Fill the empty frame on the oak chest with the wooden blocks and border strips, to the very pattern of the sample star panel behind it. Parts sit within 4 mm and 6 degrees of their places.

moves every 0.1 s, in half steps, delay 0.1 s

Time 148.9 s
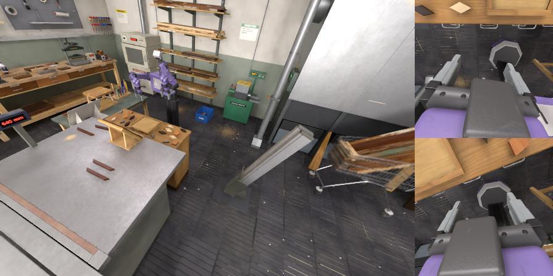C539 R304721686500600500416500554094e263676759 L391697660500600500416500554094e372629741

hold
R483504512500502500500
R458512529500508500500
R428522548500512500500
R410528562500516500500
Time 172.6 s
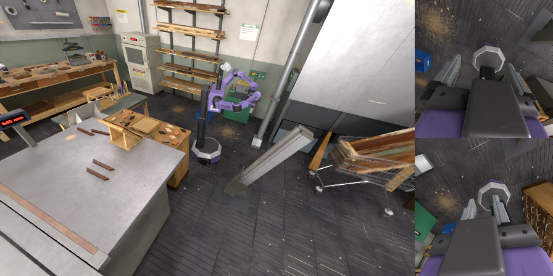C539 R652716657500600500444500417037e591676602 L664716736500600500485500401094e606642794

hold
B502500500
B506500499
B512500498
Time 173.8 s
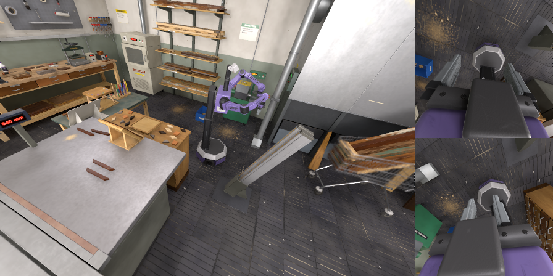C539 R675715649500600500442500419037e610676596 L690715728500600500482500402094e631642788

B555499490
B559499490
B563499490
B566499489
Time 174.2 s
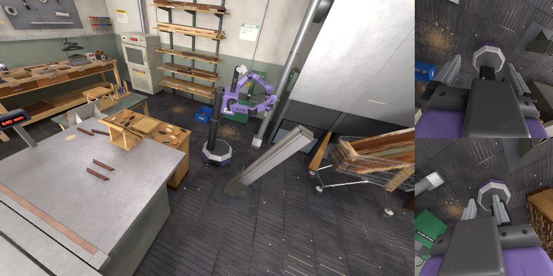C539 R697716641500600500439500421037e630676590 L714715719500600500478500402094e657642781

B569499489
B571499489
B572499488
B573499488
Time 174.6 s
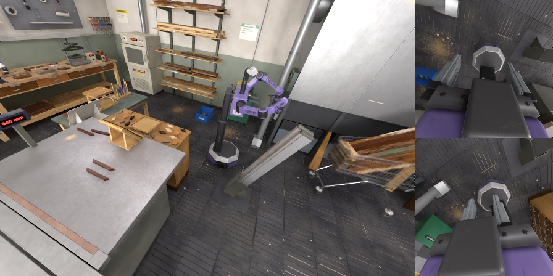C539 R724716630500600500436500423037e654676582 L743716707500600500475500403094e688642772

B575499488
B576499488
B576499487
B576499487
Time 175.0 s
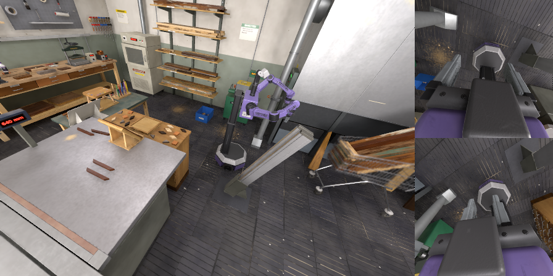C539 R752716617500600500434500425037e680676572 L774716694500600500471500404094e721642760

B575499487
B574499487
B572499488
B571499489
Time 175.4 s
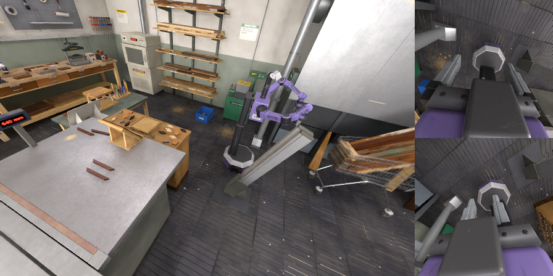C539 R779716603500600500431500428037e706676561 L805716678500600500468500405094e754642747

B569499489
B566499489
B563500489
B560500490
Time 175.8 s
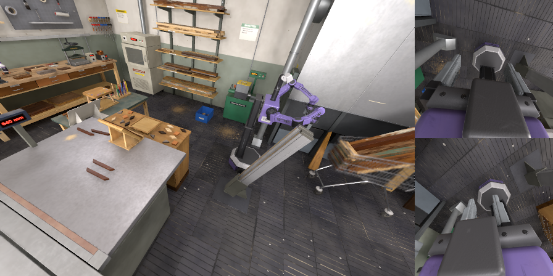C539 R804716589500600500428500430037e730676549 L832716664500600500464500407094e785642735

B556500489
B552499489
B548500491
B544500493
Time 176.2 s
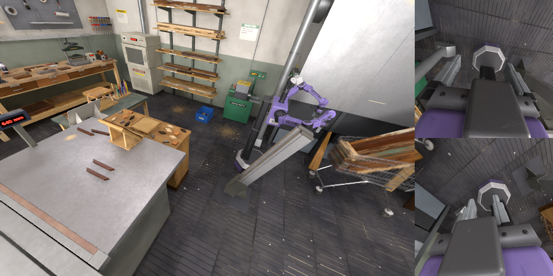C539 R823716578500600500426500433037e749676540 L854716651500600500461500408094e809642723

B539500494
B534500493
B529500495
B524500495
